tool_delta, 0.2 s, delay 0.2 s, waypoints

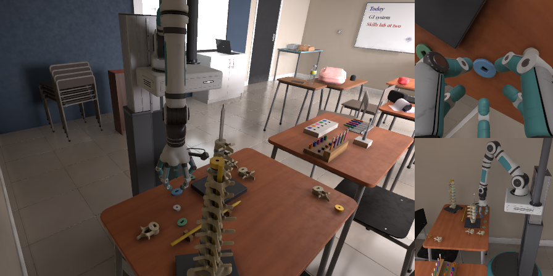R -83 520 702, 0 100 1, -91 0 -41, 58, tips 0 -37 147, 35 -11 146, 22 30 147, -22 30 147, -35 -11 147. Base. Camera 574, 2 44 90, 100 -5 0

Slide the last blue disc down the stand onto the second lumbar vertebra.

R501499503500500500499t500500501i501500499m500500500r500501500l500500500 B500500500
